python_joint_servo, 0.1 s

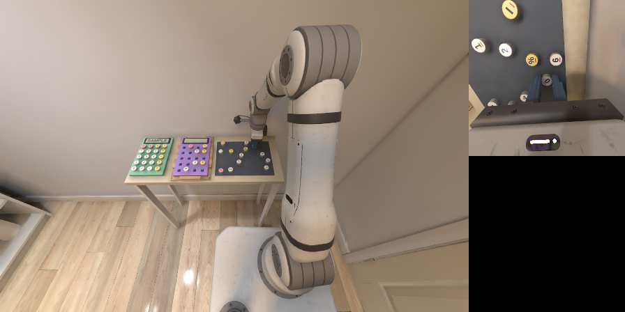R joints -9 29 112 0 39 -80, 545 73 22, 1 0 -100, 100 -2 1, 19. Torso joints 404. Camera -1 152 628, 61 2 -79, 3 -100 0
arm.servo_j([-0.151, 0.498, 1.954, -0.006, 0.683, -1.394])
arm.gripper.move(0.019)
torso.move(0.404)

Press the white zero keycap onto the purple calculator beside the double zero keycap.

arm.gripper.move(0.009)
